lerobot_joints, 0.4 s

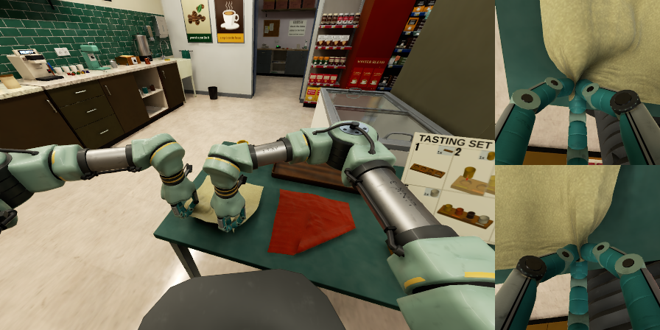R joints 95 11 -97 107 -117 99 37, 408 21 58, -1 0 -100, -88 -48 1, 1, tips 0 -6 148, 9 7 148, -7 6 149. L joints 96 38 -99 110 -118 100 -31, 465 165 60, -1 0 -100, 32 -95 0, 0, tips 0 6 148, 9 -7 149, -5 -3 147. Torso joints 255. Base. Head -5 38. Camera 112 -6 523, 78 -7 -62, -9 -100 0
{"right_j1.pos": 95.4, "right_j2.pos": 11.2, "right_j3.pos": -97.1, "right_j4.pos": 107.5, "right_j5.pos": -116.9, "right_j6.pos": 99.0, "right_j7.pos": 37.0, "right_grip.pos": 1, "right_thumb_x.pos": 0.0, "right_thumb_y.pos": -5.6, "right_thumb_z.pos": 148.4, "right_index_x.pos": 8.8, "right_index_y.pos": 6.7, "right_index_z.pos": 148.2, "right_middle_x.pos": -6.7, "right_middle_y.pos": 5.7, "right_middle_z.pos": 148.8, "left_j1.pos": 96.1, "left_j2.pos": 38.0, "left_j3.pos": -98.8, "left_j4.pos": 110.1, "left_j5.pos": -118.1, "left_j6.pos": 100.4, "left_j7.pos": -31.0, "left_grip.pos": 0, "left_thumb_x.pos": 0.0, "left_thumb_y.pos": 6.2, "left_thumb_z.pos": 148.1, "left_index_x.pos": 8.8, "left_index_y.pos": -7.0, "left_index_z.pos": 148.6, "left_middle_x.pos": -5.2, "left_middle_y.pos": -2.8, "left_middle_z.pos": 147.2, "t1.pos": 254.7, "forward.pos": 0.0, "left.pos": 0.0, "turn_left.pos": 0.0, "pan.pos": -5.1, "tilt.pos": 37.9}

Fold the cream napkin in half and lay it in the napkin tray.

{"right_j1.pos": 96.4, "right_j2.pos": 11.2, "right_j3.pos": -96.8, "right_j4.pos": 107.3, "right_j5.pos": -116.3, "right_j6.pos": 99.6, "right_j7.pos": 36.6, "right_grip.pos": 2, "right_thumb_x.pos": 0.0, "right_thumb_y.pos": 8.4, "right_thumb_z.pos": 141.3, "right_index_x.pos": -7.2, "right_index_y.pos": -4.3, "right_index_z.pos": 138.2, "right_middle_x.pos": 8.3, "right_middle_y.pos": -5.3, "right_middle_z.pos": 138.8, "left_j1.pos": 97.0, "left_j2.pos": 38.0, "left_j3.pos": -98.5, "left_j4.pos": 110.0, "left_j5.pos": -117.6, "left_j6.pos": 101.0, "left_j7.pos": -31.3, "left_grip.pos": 0, "left_thumb_x.pos": 0.0, "left_thumb_y.pos": -6.8, "left_thumb_z.pos": 140.9, "left_index_x.pos": -7.2, "left_index_y.pos": 4.0, "left_index_z.pos": 138.6, "left_middle_x.pos": 7.6, "left_middle_y.pos": 4.2, "left_middle_z.pos": 139.2, "t1.pos": 254.7, "forward.pos": 0.1, "left.pos": -0.1, "turn_left.pos": 0.0, "pan.pos": -5.1, "tilt.pos": 37.9}
